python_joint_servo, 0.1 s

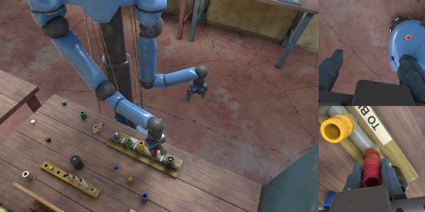R joints -47 42 56 0 -97 -166, 477 218 110, 0 0 -100, -55 84 0, 32. L joints 85 -9 122 0 -113 -70, 105 501 80, 0 0 -100, 26 -97 0, 94. Torso joints 773. Base. Camera 986 176 1135, -61 7 -79, 7 100 3
right.servo_j([-0.829, 0.727, 0.971, 0.001, -1.701, -2.893])
right.gripper.move(0.032)
left.servo_j([1.485, -0.161, 2.135, 0.003, -1.970, -1.220])
left.gripper.move(0.094)
torso.move(0.773)
base.move(0.000, 0.000, 0.000)

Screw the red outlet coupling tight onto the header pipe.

right.servo_j([-0.829, 0.726, 0.943, 0.001, -1.671, -2.893])
right.gripper.move(0.022)
